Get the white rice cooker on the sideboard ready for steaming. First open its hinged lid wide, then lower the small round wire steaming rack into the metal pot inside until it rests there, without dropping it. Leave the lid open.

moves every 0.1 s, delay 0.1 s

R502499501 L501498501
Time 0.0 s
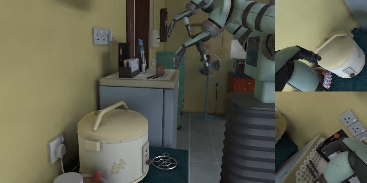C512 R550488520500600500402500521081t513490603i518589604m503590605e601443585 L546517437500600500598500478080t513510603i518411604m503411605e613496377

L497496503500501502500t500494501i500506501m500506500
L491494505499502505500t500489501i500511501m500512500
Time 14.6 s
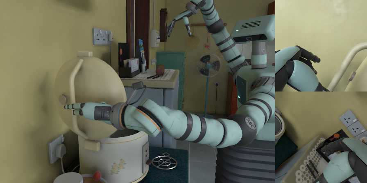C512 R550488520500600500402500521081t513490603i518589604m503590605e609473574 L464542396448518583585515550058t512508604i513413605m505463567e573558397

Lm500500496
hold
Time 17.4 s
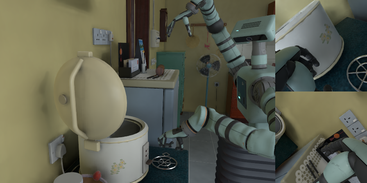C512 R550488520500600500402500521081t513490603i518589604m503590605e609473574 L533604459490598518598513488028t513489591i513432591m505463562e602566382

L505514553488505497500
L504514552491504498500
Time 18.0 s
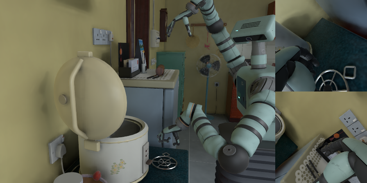C512 R550488520500600500402500521081t513490603i518589604m503590605e609473574 L536615489495600501598505480028t513489591i513432591m505463562e577588410

L498508510
hold
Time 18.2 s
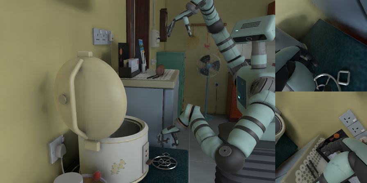C512 R550488520500600500402500521081t513490603i518589604m503590605e609473574 L535617492495600501598505480028t513489591i513432591m505463562e576591415

hold
hold
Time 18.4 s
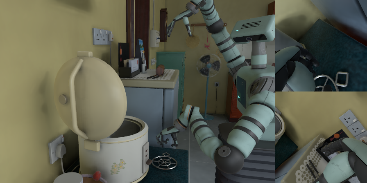C512 R550488520500600500402500521081t513490603i518589604m503590605e609473574 L535618492495600502598505480028t513489591i513432591m505463562e576591416

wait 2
L500499500
hold
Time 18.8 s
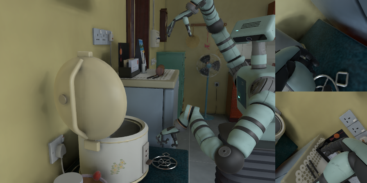C512 R550488520500600500402500521081t513490603i518589604m503590605e609473574 L535618492495600502598505480028t513489591i513432591m505463562e576591415

hold
hold
L501507501
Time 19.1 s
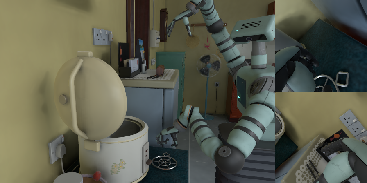C512 R550488520500600500402500521081t513490603i518589604m503590605e609473574 L534618492495600502598505480028t513489591i513432591m505463562e576591415

L501517500
L501520500
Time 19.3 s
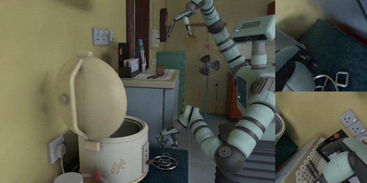C512 R550488520500600500402500521081t513490603i518589604m503590605e609473574 L534620492495600502598505480028t513489591i513432591m505463562e577592415

L501519501
L501515501
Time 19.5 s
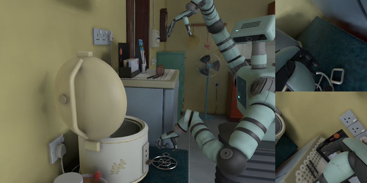C512 R550488520500600500402500521081t513490603i518589604m503590605e609473574 L534624492495600502598505480028t513489591i513432591m505463562e579593415

L502511501500501501500
L501510500
